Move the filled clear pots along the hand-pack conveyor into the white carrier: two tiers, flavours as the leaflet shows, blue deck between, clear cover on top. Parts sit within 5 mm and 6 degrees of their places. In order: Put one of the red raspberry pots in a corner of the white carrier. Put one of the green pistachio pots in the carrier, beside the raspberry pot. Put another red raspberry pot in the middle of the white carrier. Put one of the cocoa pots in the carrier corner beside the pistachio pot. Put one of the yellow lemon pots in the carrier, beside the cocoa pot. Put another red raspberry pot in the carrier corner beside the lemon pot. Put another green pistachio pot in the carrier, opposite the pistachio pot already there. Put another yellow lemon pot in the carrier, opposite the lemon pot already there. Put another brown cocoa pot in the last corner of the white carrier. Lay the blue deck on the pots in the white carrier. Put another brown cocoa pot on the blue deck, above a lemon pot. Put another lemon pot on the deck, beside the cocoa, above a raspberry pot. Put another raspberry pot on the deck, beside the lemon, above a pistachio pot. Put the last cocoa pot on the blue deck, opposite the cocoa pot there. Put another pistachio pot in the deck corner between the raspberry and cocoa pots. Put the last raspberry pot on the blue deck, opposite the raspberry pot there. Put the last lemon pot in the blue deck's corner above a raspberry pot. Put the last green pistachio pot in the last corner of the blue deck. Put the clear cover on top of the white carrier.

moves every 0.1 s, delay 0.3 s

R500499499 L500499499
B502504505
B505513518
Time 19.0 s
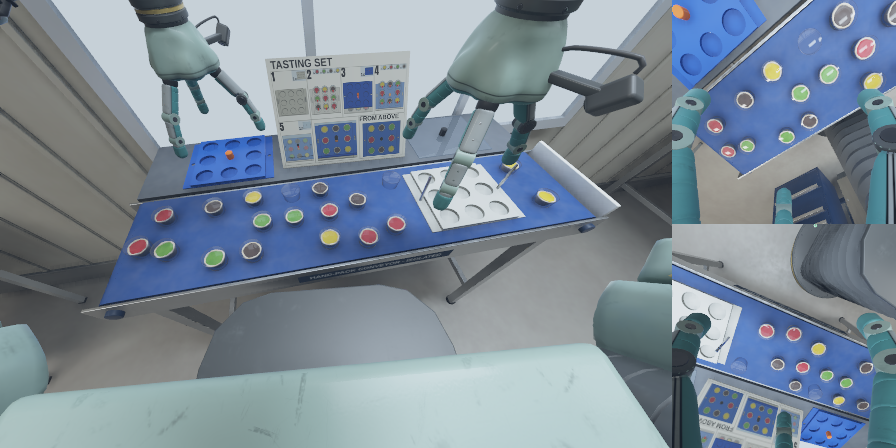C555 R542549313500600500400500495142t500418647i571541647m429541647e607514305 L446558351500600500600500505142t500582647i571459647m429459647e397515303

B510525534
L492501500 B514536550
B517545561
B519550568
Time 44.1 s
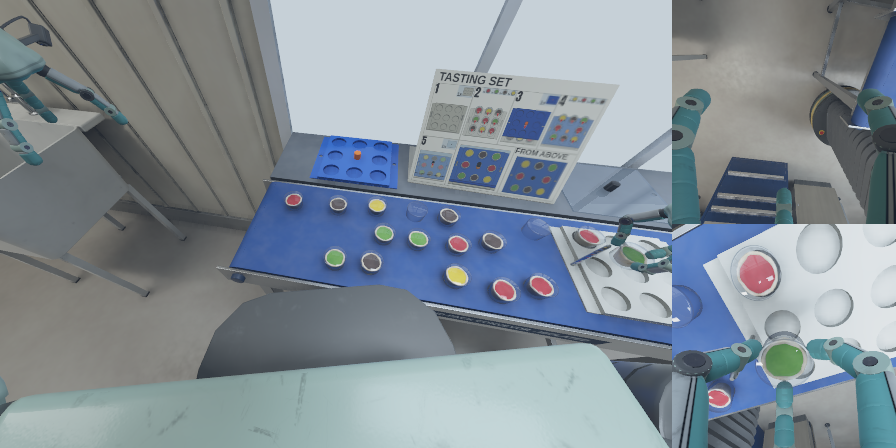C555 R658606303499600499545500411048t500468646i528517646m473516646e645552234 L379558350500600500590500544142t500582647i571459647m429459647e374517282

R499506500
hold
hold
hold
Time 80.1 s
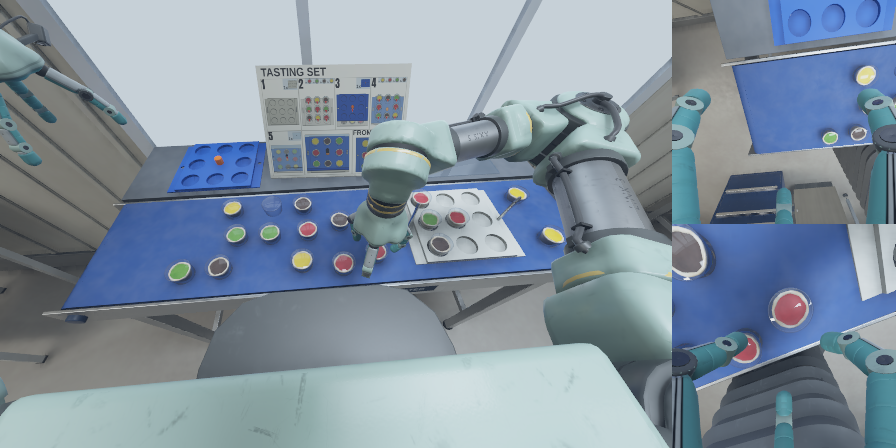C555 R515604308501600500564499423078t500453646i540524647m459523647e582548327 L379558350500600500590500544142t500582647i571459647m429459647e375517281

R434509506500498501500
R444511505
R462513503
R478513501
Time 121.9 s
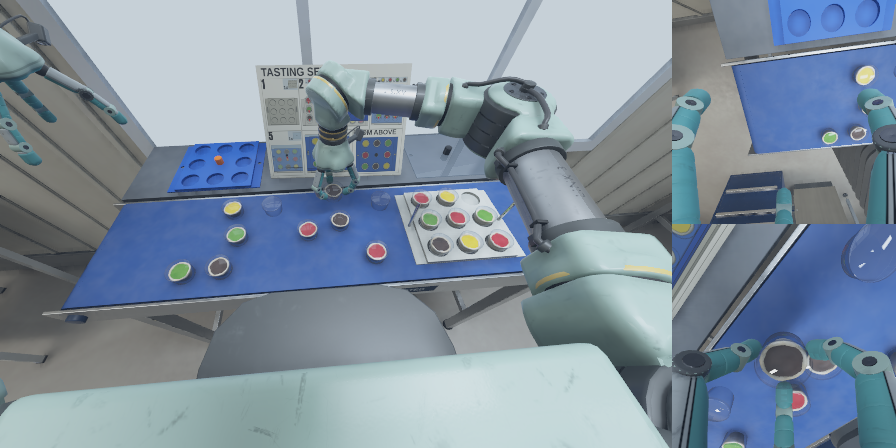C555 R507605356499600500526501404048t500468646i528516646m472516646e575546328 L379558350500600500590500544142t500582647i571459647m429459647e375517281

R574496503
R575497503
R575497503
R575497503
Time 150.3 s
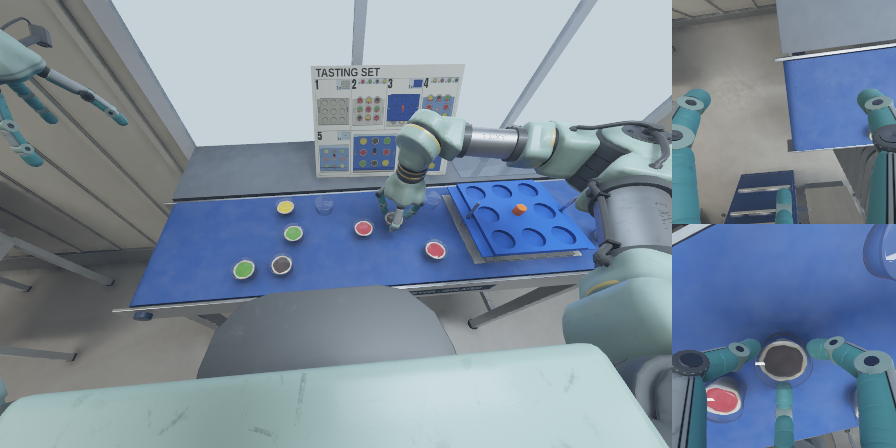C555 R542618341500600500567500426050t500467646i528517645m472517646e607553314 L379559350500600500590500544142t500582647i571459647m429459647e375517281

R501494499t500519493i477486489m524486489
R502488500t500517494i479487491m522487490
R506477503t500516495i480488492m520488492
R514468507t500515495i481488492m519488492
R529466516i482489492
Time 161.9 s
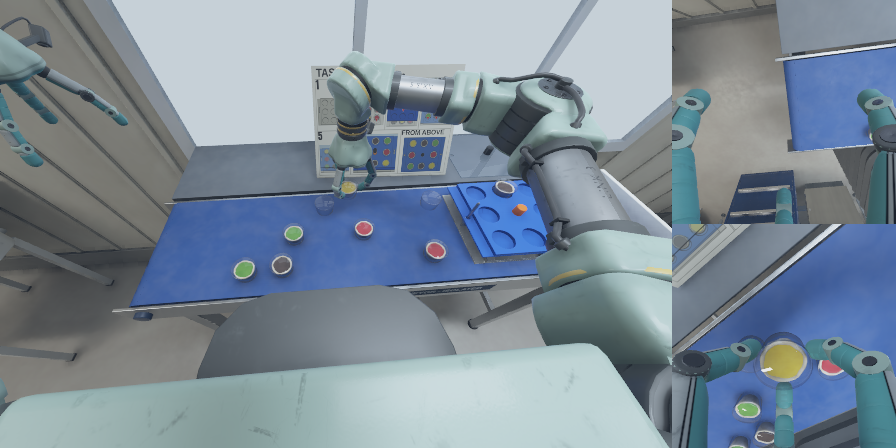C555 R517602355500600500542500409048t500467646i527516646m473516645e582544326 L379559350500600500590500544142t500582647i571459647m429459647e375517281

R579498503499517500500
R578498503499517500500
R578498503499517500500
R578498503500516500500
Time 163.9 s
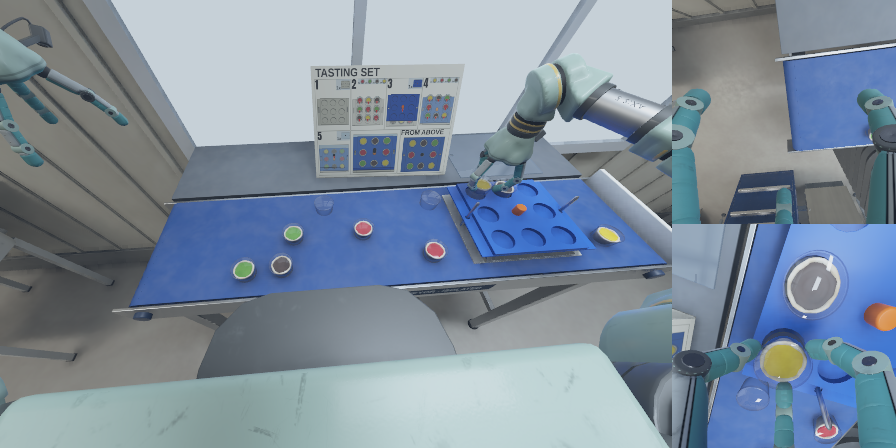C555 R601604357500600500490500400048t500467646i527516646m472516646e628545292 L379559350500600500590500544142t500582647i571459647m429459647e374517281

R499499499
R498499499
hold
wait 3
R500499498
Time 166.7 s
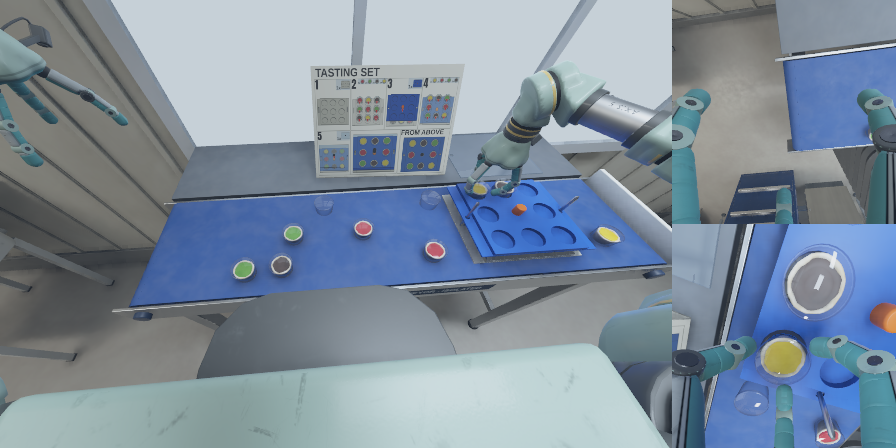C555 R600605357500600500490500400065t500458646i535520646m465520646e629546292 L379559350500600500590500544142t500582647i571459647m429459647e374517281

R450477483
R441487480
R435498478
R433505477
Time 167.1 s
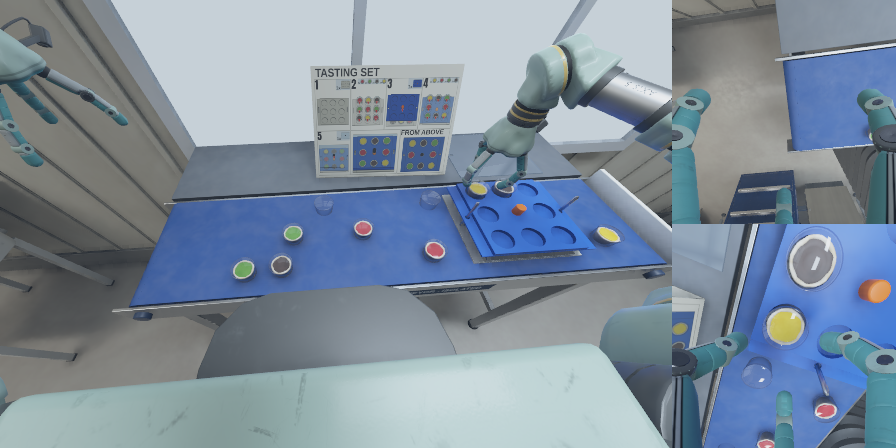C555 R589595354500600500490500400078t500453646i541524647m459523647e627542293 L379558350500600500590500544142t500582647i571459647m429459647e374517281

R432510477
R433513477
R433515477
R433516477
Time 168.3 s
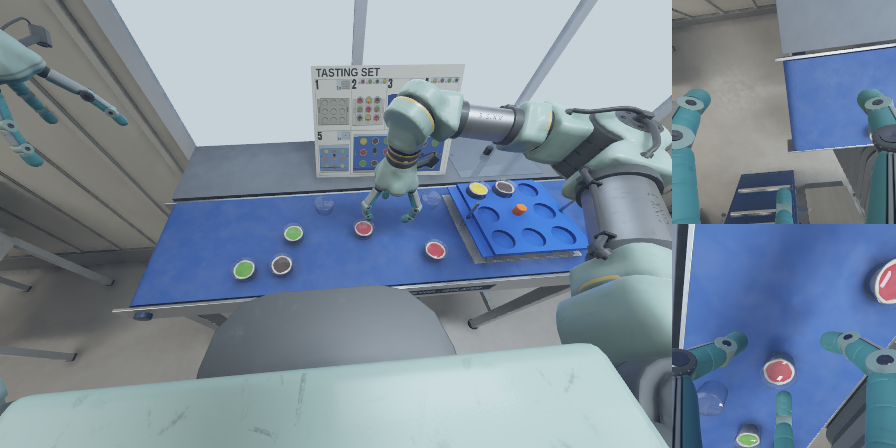C555 R527608336500600500490500400078t500453646i541524647m459523647e598552320 L379559350500600500590500544142t500582647i571459647m429459647e375517281

R493509496
hold
hold
hold
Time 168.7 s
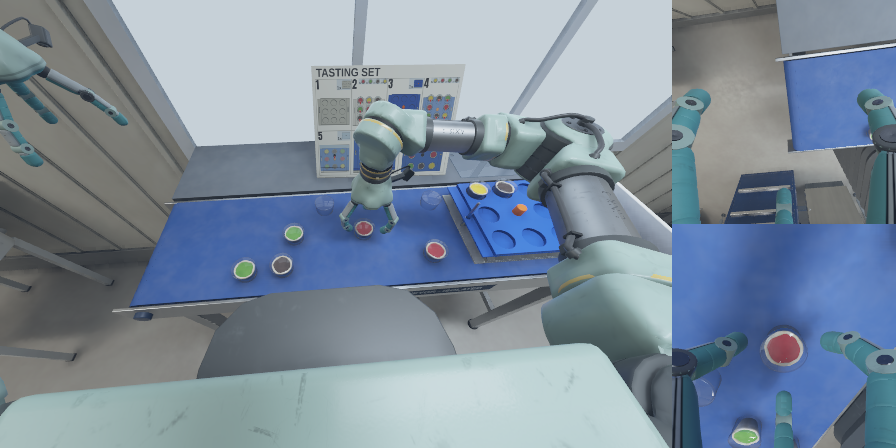C555 R521612334500600500490500400078t500453646i541524647m459523647e591556323 L379559350500600500590500544142t500582647i571459647m429459647e375517281

hold
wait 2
R502499499
hold
hold
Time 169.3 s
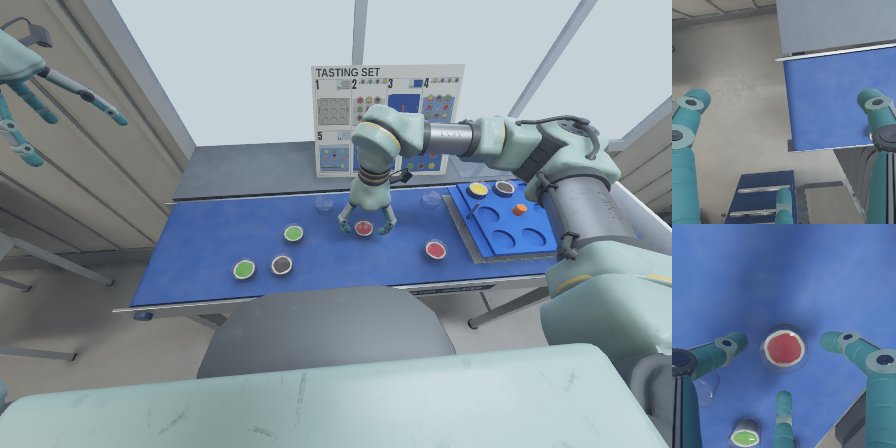C555 R521613334500600500490500400078t500453646i541524647m459523647e590556323 L379559350500600500590500544142t500582647i571459647m429459647e375517281

hold
R502506499t500504501i496498500m504498500
R502513499t500512501i490494500m511494500
R502517499i490494500
R502516499i493496500m507496500
R501510499t500508498i490494497m510494497
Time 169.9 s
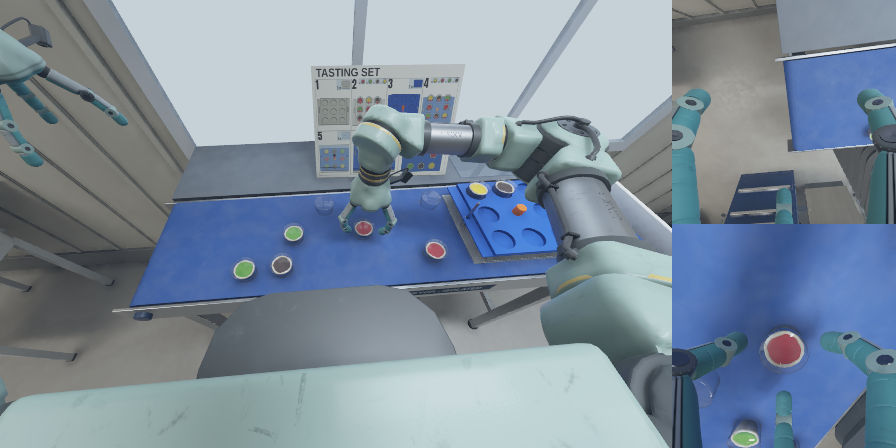C555 R521614334500600500490500400070t500457647i538522647m463521647e591557323 L379559350500600500590500544142t500582647i571459647m429459647e375517281

Rt500503500i497498500m503498500
R501501499t500507498i493496498m508496498
Rt500511497i487493496m513492496
Rt500514496i484491494m516491494
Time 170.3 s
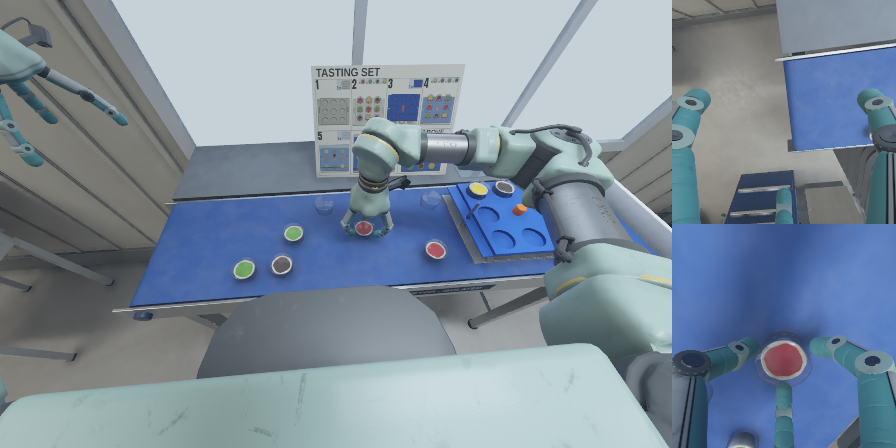C555 R521618334500600500490500400051t500467646i529517646m471517646e591560323 L379559350500600500590500544142t500582647i571459647m429459647e375517281

R501499499t500511496i487492495m513492495
R501495499t500508497i490494496m510494496
R502489499t500506498i492495497m508495497
R508479500i493495498m507496498
R517471500500499500500t500507498i492495497m509495497
R532466501500496500500t500509498i490494497m510494497
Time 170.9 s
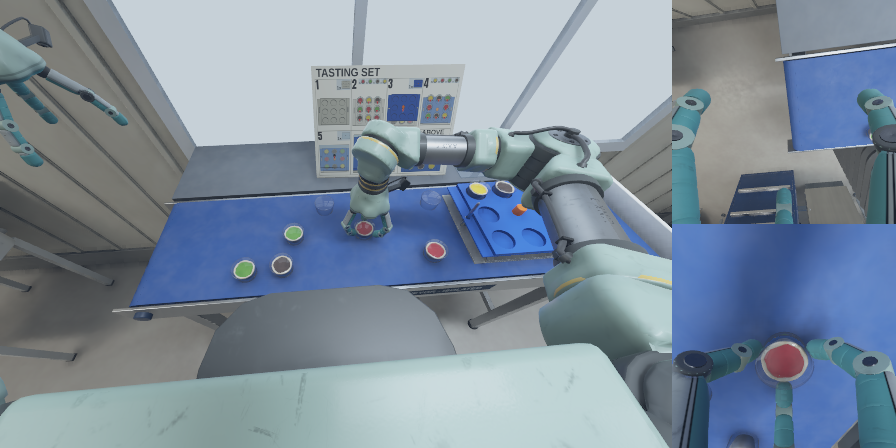C555 R521618334500600500490500400049t500468646i528517646m472516646e591559323 L379559350500600500590500544142t500582647i571459647m429459647e375517281

R545464502500491500500
R555466503500485500500i490493497
R560468504500480500500t500507498i491494497m509495497
R562471504500477500500t500506498i493495498m507496498
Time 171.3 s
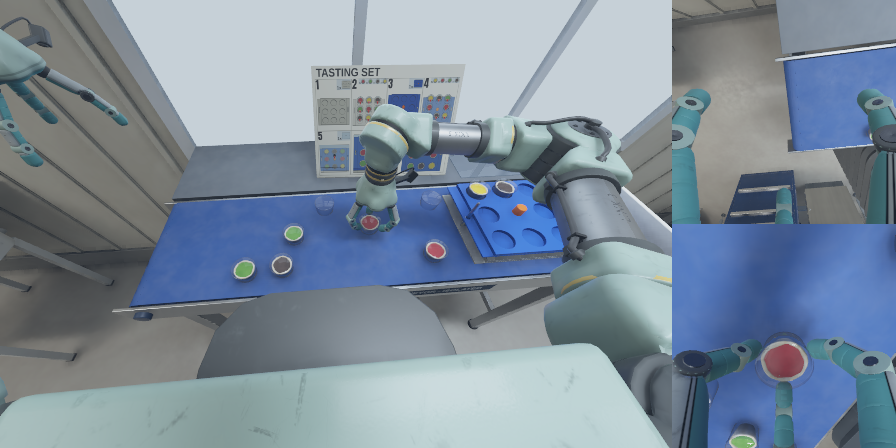C555 R529608334500600500494500400048t500468646i528517646m473516646e598552320 L379559350500600500590500544142t500582647i571459647m429459647e375517281

R563472504500476500500t500505498i494496498m506497498
R563473504500476499500t500505499i495496499m505497499
R563473504500475499500t500505499
R563474504500475499500t500506498i493495498m507496498
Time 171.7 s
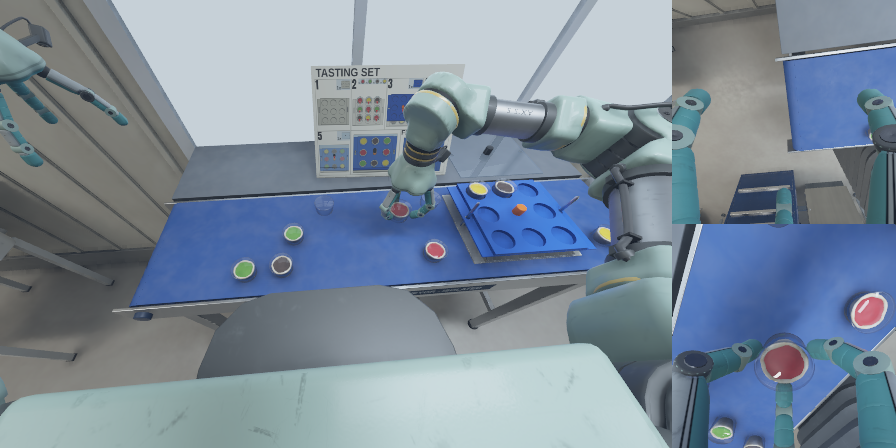C555 R545600335500600500513500401048t500468646i528517646m473516646e613544309 L379559350500600500590500544142t500582647i571459647m429459647e375517281

R564475503500475500500t500506498
R565477504500475500500t500505498i494496498m505497498
R565481504500475500500
R566489504500475500500t500505499
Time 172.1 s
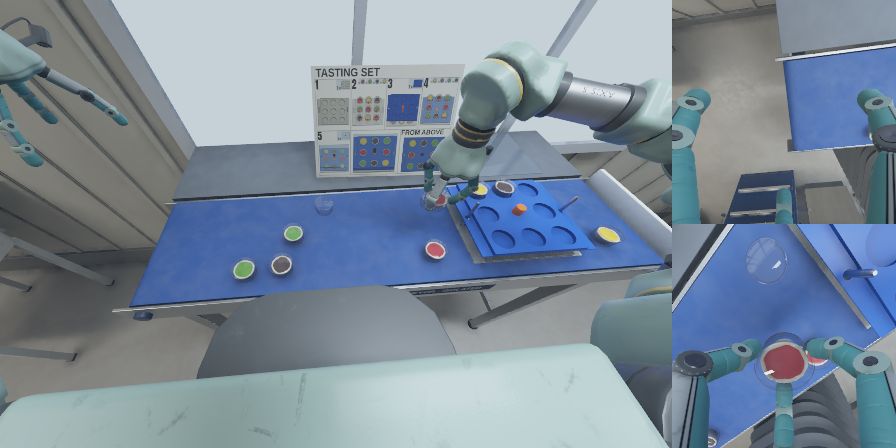C555 R565592336500600500539500408048t500468646i529517646m473516646e625538296 L379559350500600500590500544142t500582647i571459647m429459647e375517281

R565499504500476500500t500506499i492495498m507496498
R558515503500478499500t500508498i490494497m509495497
R549529502500481499500
R534539501500486499500t500507498i492494498m508495498
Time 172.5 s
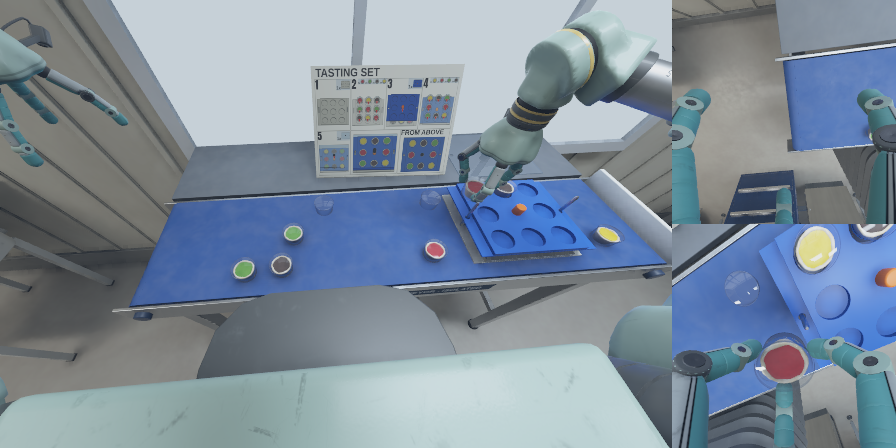C555 R585587338499600500562501422049t500468646i529517646m473516646e633537284 L379559350500600500590500544142t500582647i571459647m429459647e374517281

R520540500500491500500t500506498i493495498m506496498
R510534500t500505498i494495498
R503524499t500505499i494496498m505497499
R501513499
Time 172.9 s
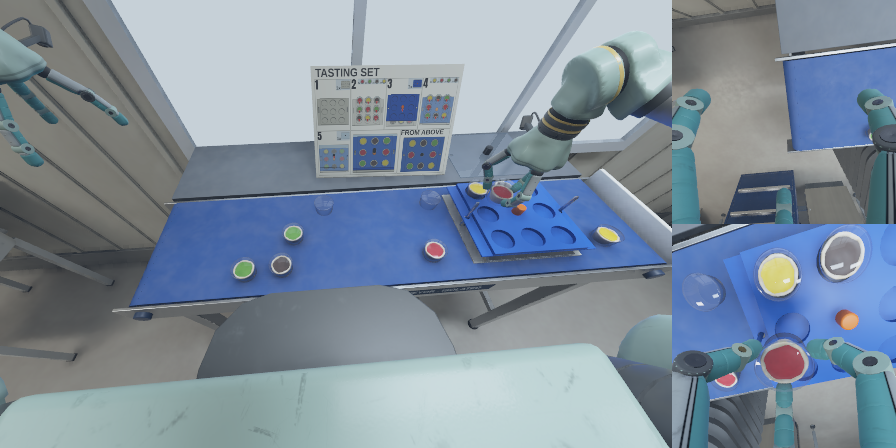C555 R600596338500600500576500435048t500468646i528516646m473516646e636541278 L379558350500600500590500544142t500582647i571459647m429459647e374517282

Rt500506498i493495497m506496498
Rt500506498i493495498
Rt500505498i494496498m505497498
hold
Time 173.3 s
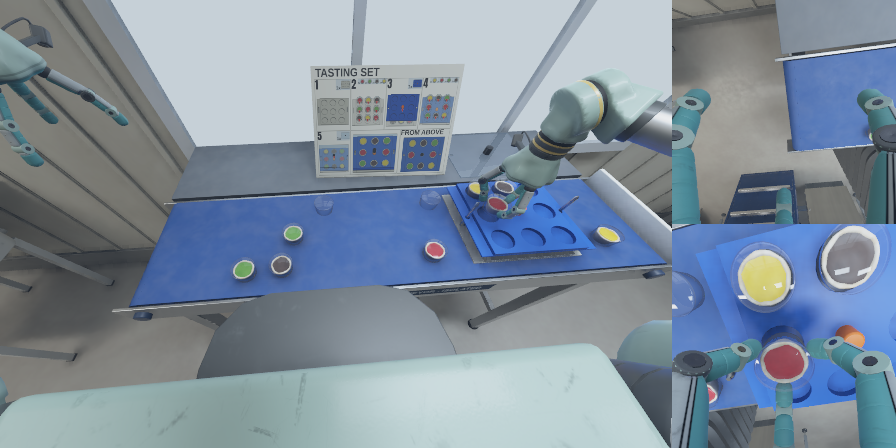C555 R602604338500600500578500437048t500468646i528516646m473516646e637544277 L379559350500600500590500544142t500582647i571459647m429459647e374517281

Rt500506499i493495498m507496498
Rt500508498i491494497m509495497
Rt500509498i489493497m510494497
R499499499i490493497m509495497
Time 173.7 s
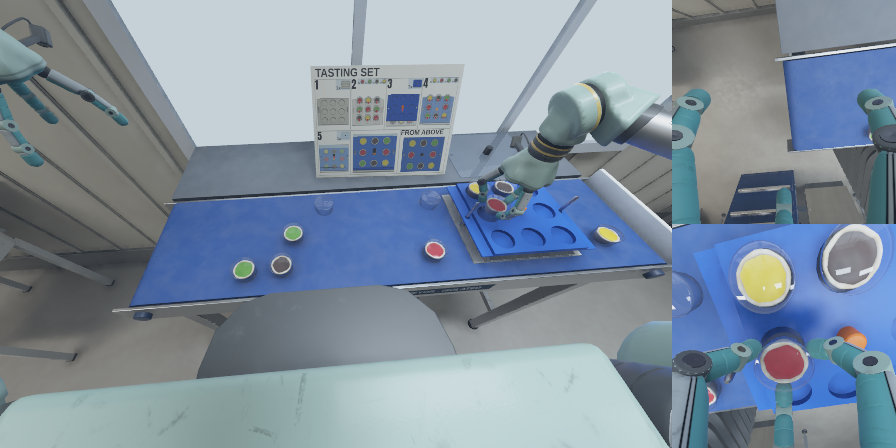C555 R602604338500600500578500437048t500468646i528516646m473516646e637544277 L379559350500600500590500544142t500582647i571459647m429459647e374517281

Rt500507498i491494497m508495498
Rt500506498i493495497m506496498
R499498498t500505498i494495498m505497498
Rt500505499i495496499m505497499
hold
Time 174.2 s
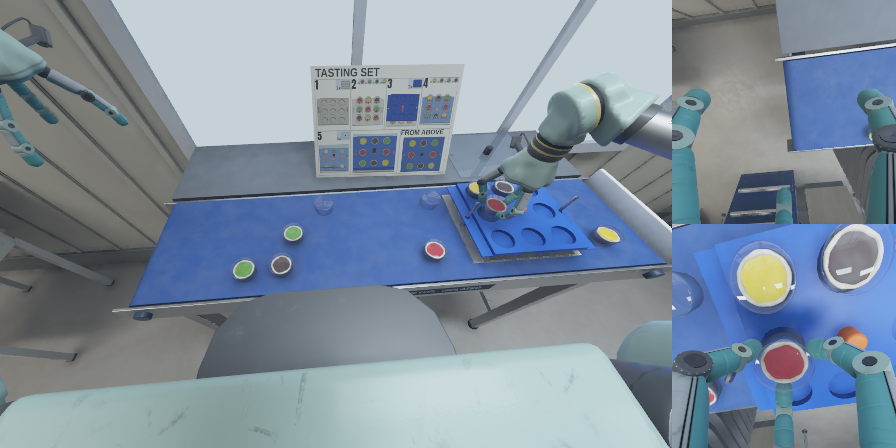C555 R602604338500600500578500437048t500468646i528516646m473516646e637544277 L379559350500600500590500544142t500582647i571459647m429459647e374517281

R500499499t500508498i491494497m507496498
Rt500507498i491494497
R500500499t500505498i494496498m505497498
R500502498t500504499i495497499m504498499
R499504497i496497499m503498499
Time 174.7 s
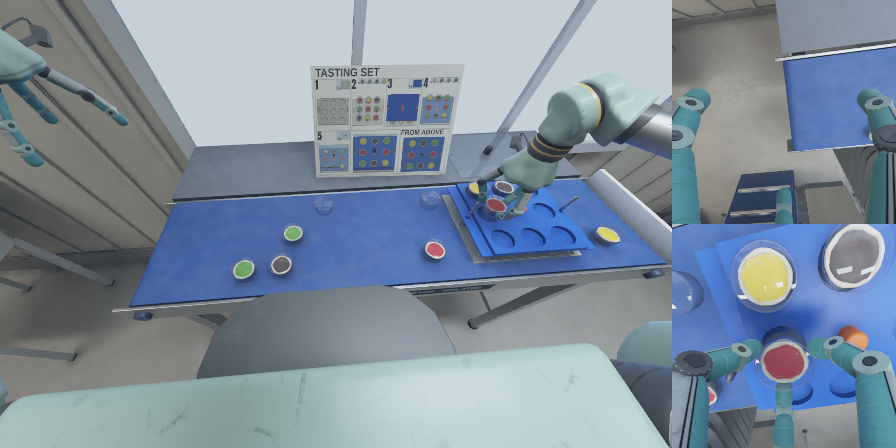C555 R602604338500600500578500437048t500468646i529516646m473516646e637544277 L379559350500600500590500544142t500582647i571459647m429459647e374517281

R500506497t500505499i494496498m504497499
R500506498
R500506499
R500506499
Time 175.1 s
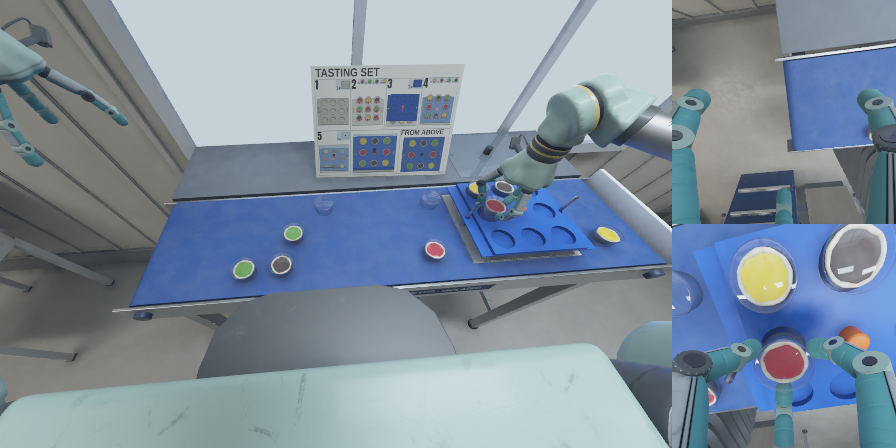C555 R601605338500600500578500437049t500467646i529516646m473516646e637544277 L379559350500600500590500544142t500582647i571459647m429459647e374517281

R500507499
R500506499
R500504499
R500502499
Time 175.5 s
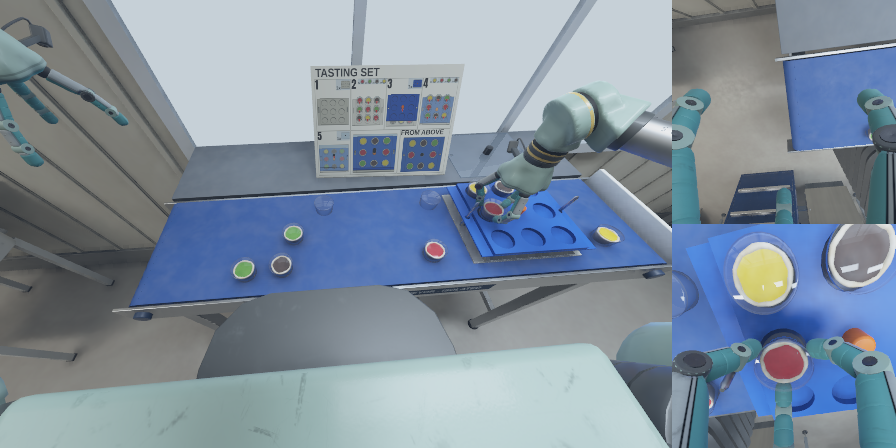C555 R601608338500600500578500437049t500467646i528516646m472515646e637545277 L379559350500600500590500544142t500582647i571459647m429459647e374517281

hold
hold
Rt500504499i496497499m503498499
R500499499500500499500t500502500i498499500m501499500
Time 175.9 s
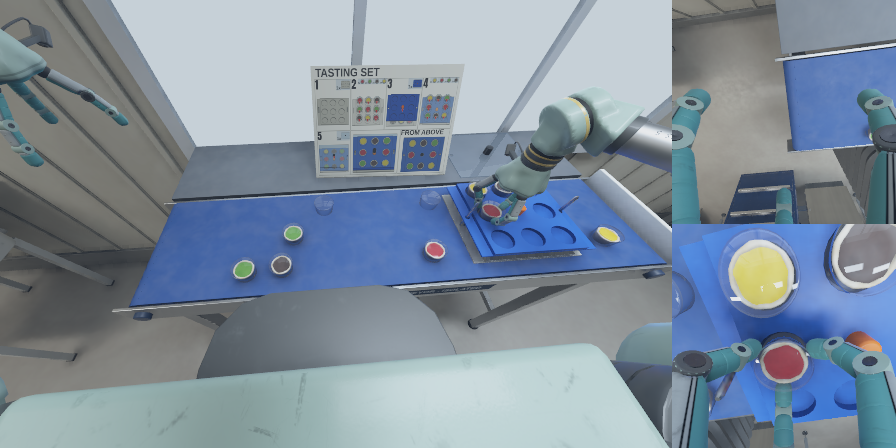C555 R602609338500600500578500437049t500467646i528516646m472515646e637546277 L379559350500600500590500544142t500582647i571459647m429459647e374517282

Rt500499500i501500500m499500500
R499498499t500498500i502501500m498501500
R500494499t500497500i503501500m497502500
R499488499t500496500i503502500m496502500
R497476498t500490500i509505500m491506500
R492466497t500489500i509506500m490506500
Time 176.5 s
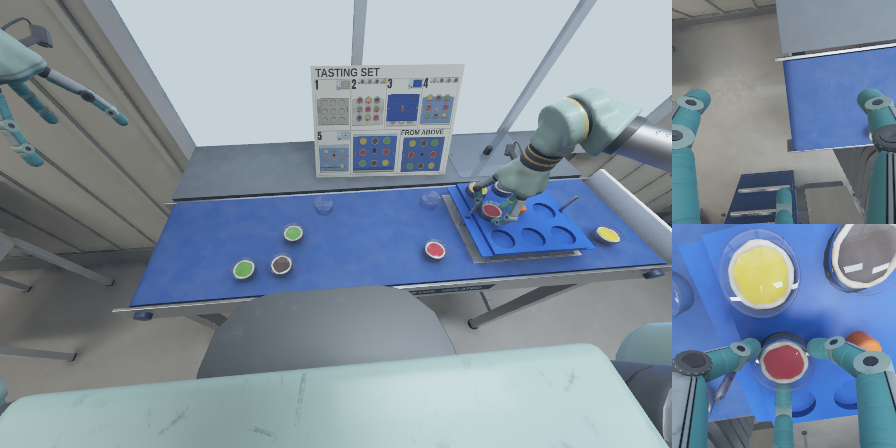C555 R601609338500600500578500437052t500466647i530517646m471516646e637545277 L379559350500600500590500544142t500582647i571459647m429459647e374517282

R478461493
R462463489
R446471486i502501500
R436481484m499501500
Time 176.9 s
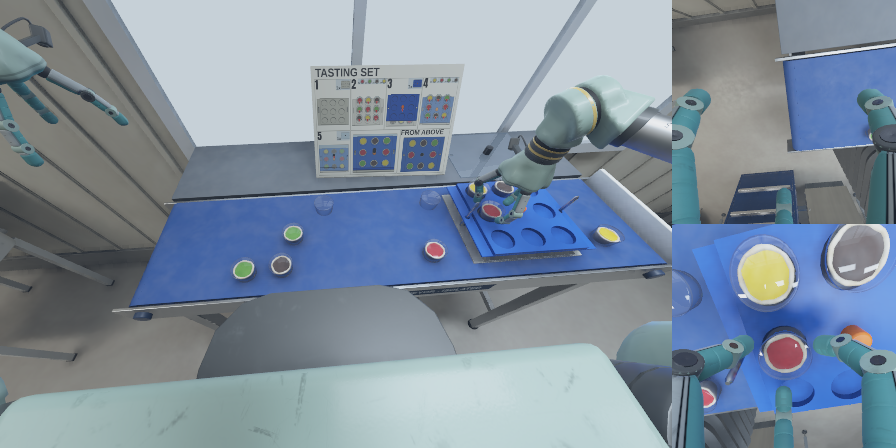C555 R600602338500600500578500437071t500456647i538522646m462521646e637543278 L379558350500600500590500544142t500582647i571459647m429459647e374517281

R431490482
R429497481
R428502480
R428506481e463499546
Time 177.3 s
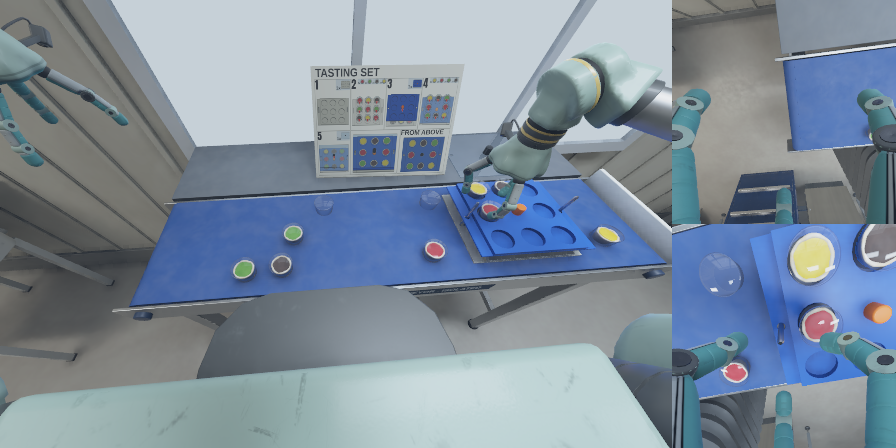C555 R584594334501600500578500437077t500453647i540523646m460523646e632539286 L379559350500600500590500544142t500582647i571459647m429459647e374517282

R428508481e457502548
R428509481e452503548
R429510481
R429511481
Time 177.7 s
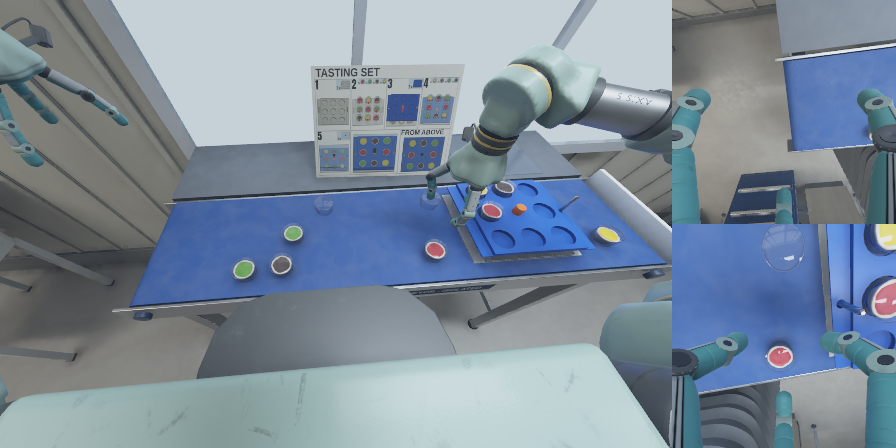C555 R561594329501600500578499437077t500453647i540523646m460523646e622539300 L379559350500600500590500544142t500582647i571459647m429459647e374517281

R429511481
R429511480
R429511480
R429510480
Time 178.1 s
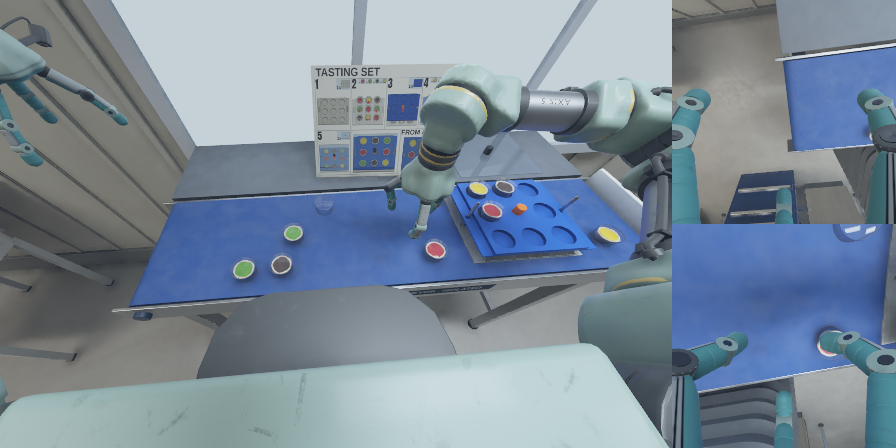C555 R538598324501600500578499437077t500453647i540523646m460523646e604540315 L379558350500600500590500544142t500582647i571459647m429459647e375517281

R429510480
R430510480
R430511481
R430511481
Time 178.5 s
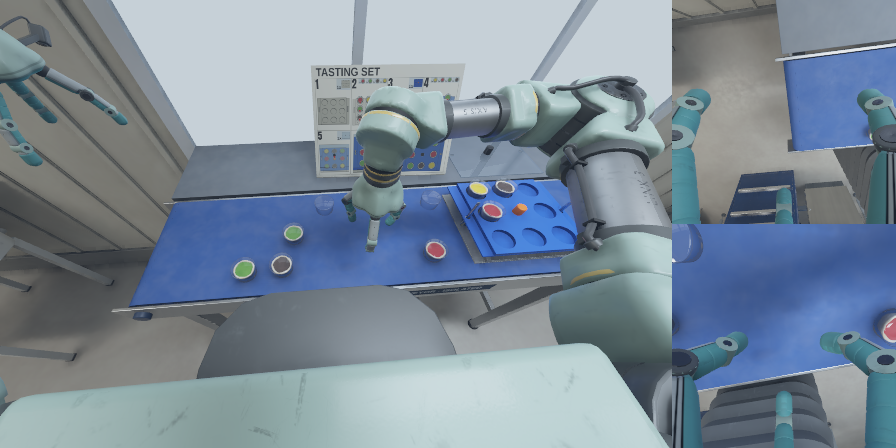C555 R515601319501600500578499437077t500453647i540523646m460523646e581543327 L379558350500600500590500544142t500582647i571459647m429459647e375517281

R431511481
R432511481
R440512483
R449513485
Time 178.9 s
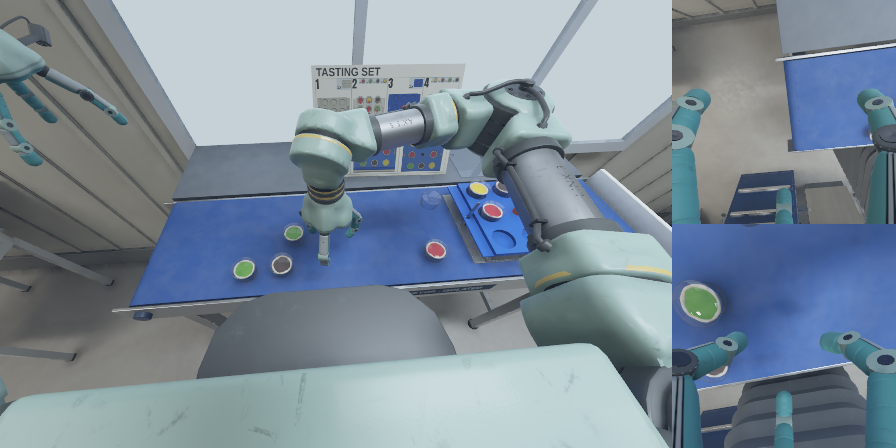C555 R493605314501600499578499437077t500453647i540523646m460523646e557547331 L379558350500600500590500544142t500582647i571459647m429459647e375517281

R466513490
R480513493
R492509497
hold
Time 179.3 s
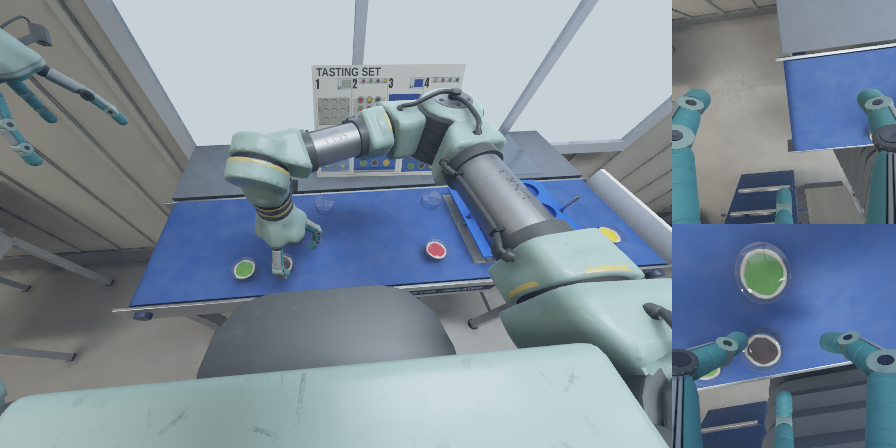C555 R474609310501600499578499437077t500453647i540523646m460523646e539550330 L379558350500600500590500544142t500582647i571459647m429459647e375517281

hold
hold
hold
hold
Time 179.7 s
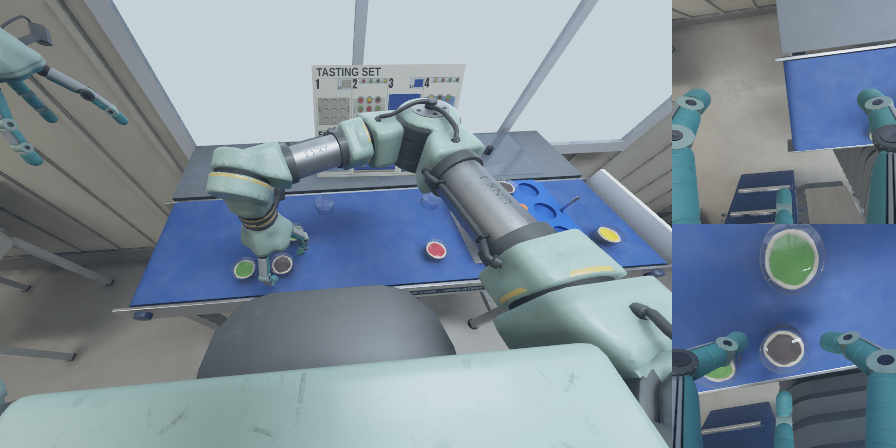C555 R470612309501600500578499437077t500453647i540523646m460523646e537551329 L380558350500600500590500544142t500582647i571459647m429459647e375517281

hold
R502499499
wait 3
R502505499t500504500i497498500m504498500
R502512499t500512500i490494500m510494500
R502516499t500512500i490494500m510494500
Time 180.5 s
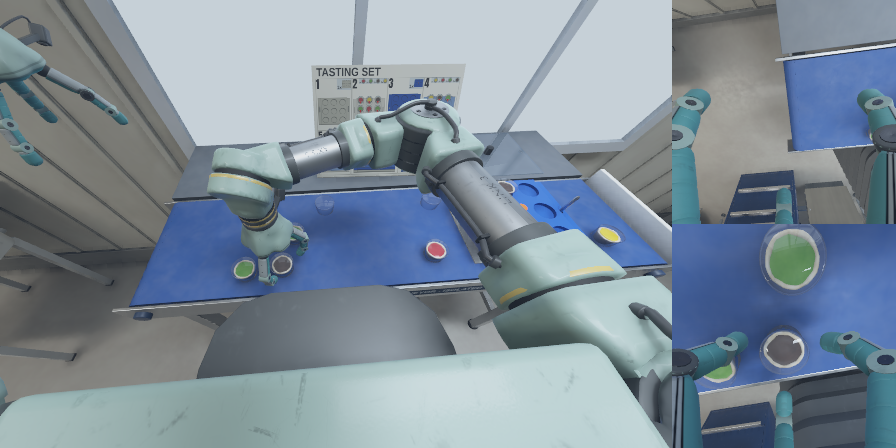C555 R470612309500600500578499437077t500453647i540523646m460523646e537552329 L380558350500600500590500544142t500582647i571459647m429459647e375517281

R502516499t500511500i490494500m510494500e500516499
R502511499t500507498i492495498m509495498
Rt500503500i498499500m502499500
Rt500506498i493496498m507496498
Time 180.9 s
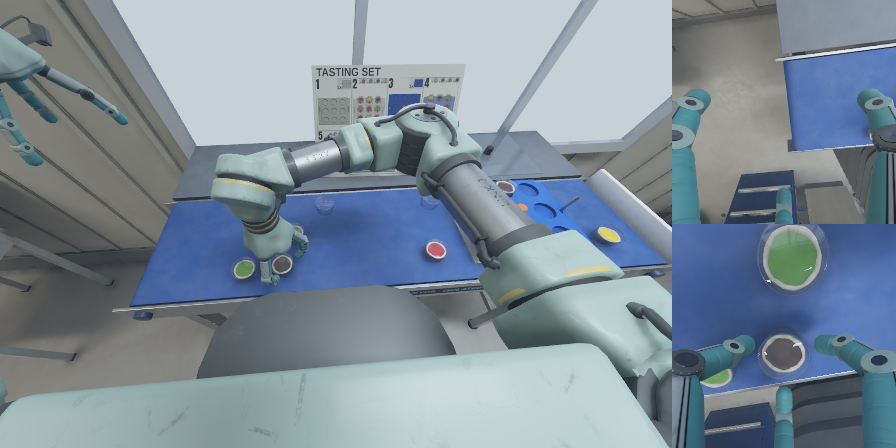C555 R471616309501600500578499437058t500464647i532519647m468519647e537555329 L380558350500600500590500544142t500582647i571459647m429459647e375517281

Rt500513496i485491495m515491495
Rt500519493i478487490m523487490
R501498499t500517495i480489492m520488492
R501494499t500515495i483490493m518489493
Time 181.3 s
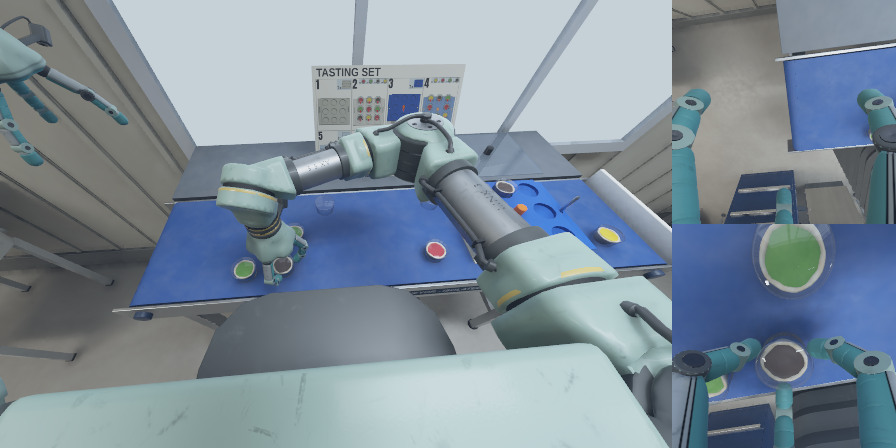C555 R471618309500600500578499437049t500468646i528516646m472516646e538557329 L380558350500600500590500544142t500582647i571459647m429459647e375517281

R502488499t500513496i484491494m516490494
R507478499t500512496i486492495m514491495
R516470500t500511497i488493496m513491496
R533469502t500510497m512492496
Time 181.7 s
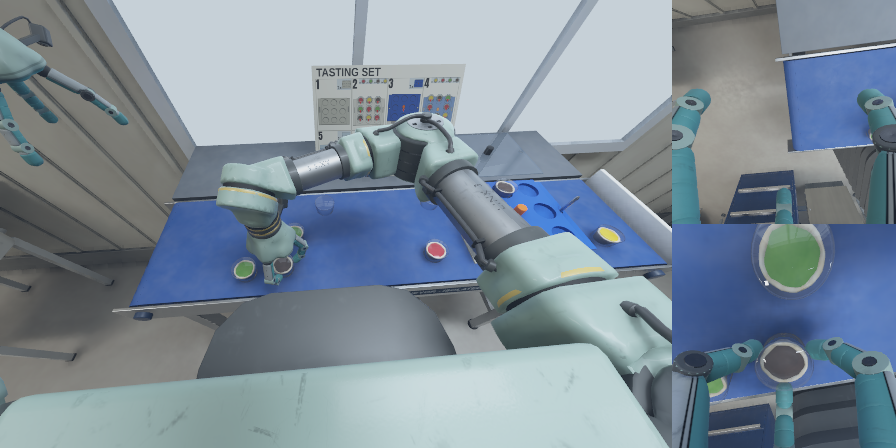C555 R471617309501600500578499437048t500469646i527516646m472516646e538556329 L380559350500600500590500544142t500582647i571459647m429459647e375517281

R550472504i489493496
R564480506t500509497i490494497m511493496
R571485506i491494497
R574490507m510493496
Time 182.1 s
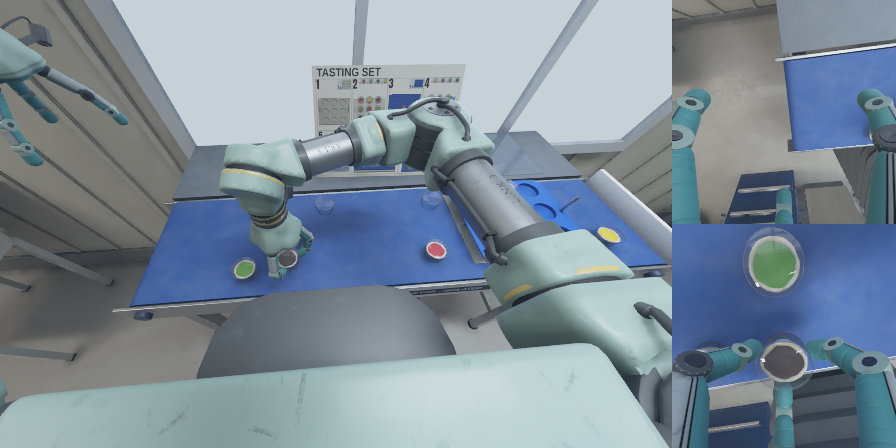C555 R479609310500600500578500437048t500468646i527516646m472516646e546550331 L380559350500600500590500544142t500582647i571459647m429459647e376517281

R574493507
R574495507500500500500e578497486
R574496508e579498480
R575496508e581497473
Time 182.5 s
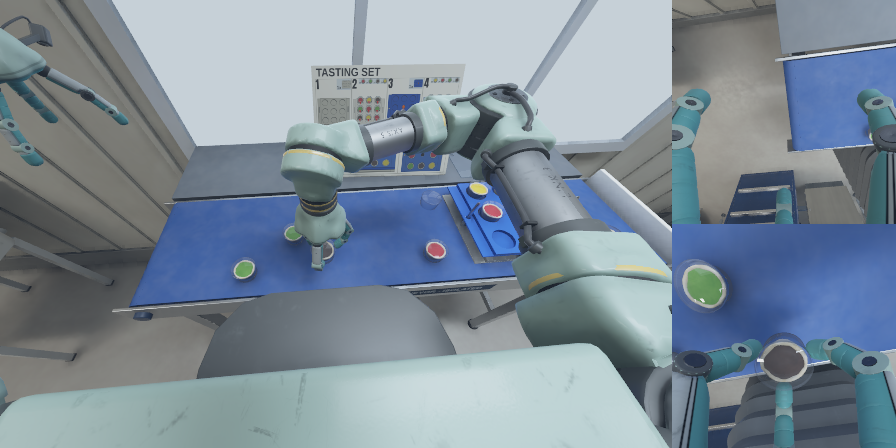C555 R501605312500600500578500437048t500468646i528516646m472516646e568547330 L379558350500600500590500544142t500582647i571459647m429459647e375517281

R575496509i490494496m511492496e580496467
R576497509
R575496509
R575496508
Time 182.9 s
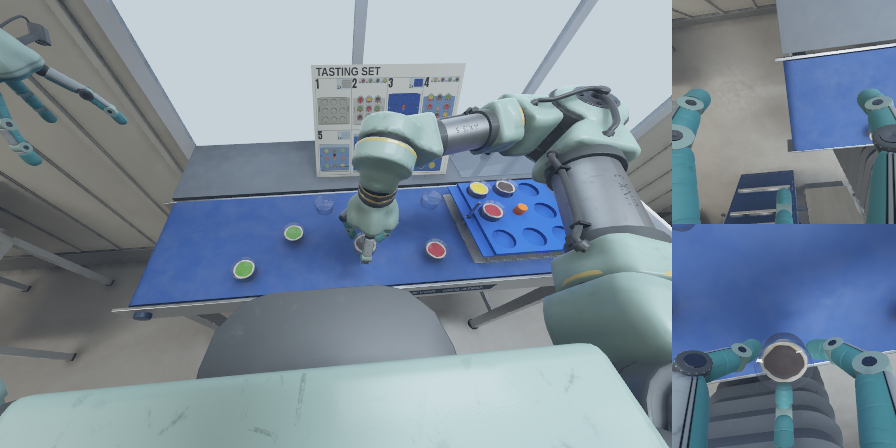C555 R524604314499600500578500437048t500468646i528516646m472516646e594545322 L379558350500600500590500544142t500582647i571459647m429459647e375516281

R575496506t500511497i489493497m513492496
R575496505i489493496
R575496504m513492495
R575497503
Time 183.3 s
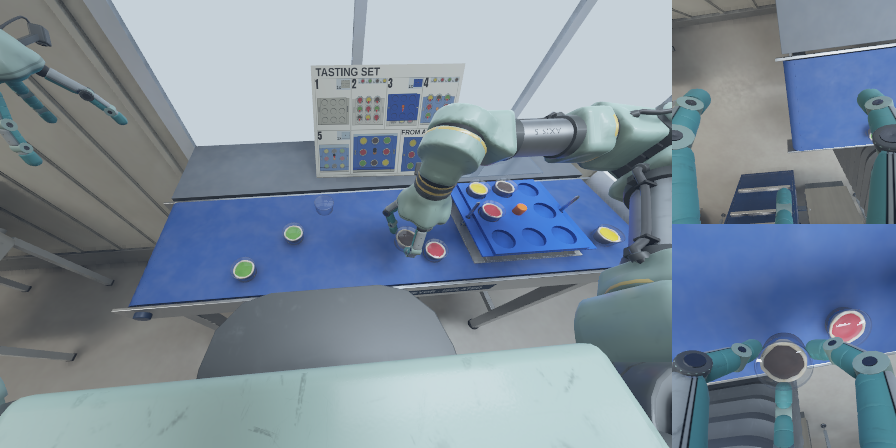C555 R547603317500600500578500437048t500468646i527516646m472516646e617544306 L379558350500600500590500544142t500582647i571459647m429459647e375517281

R575496503t500510497i489494497m511492496
R575497503
R575496503
R574496504t500509498i490494497m510493497
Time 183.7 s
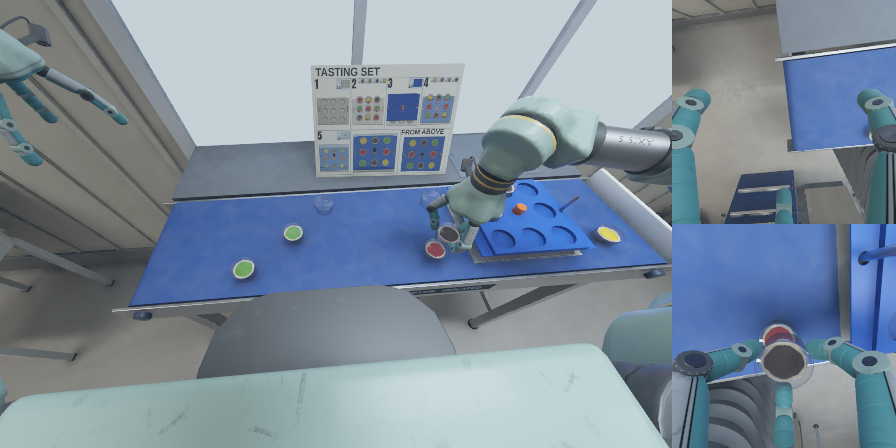C555 R574602318499600500578500437048t500468646i528516646m472516646e633544285 L379558350500600500590500544142t500582647i571459647m429459647e375517282

R574496504i491494497
R574497505m509493497
R572497505t500508497i492495497
R565500505t500507498i493496498m508494498
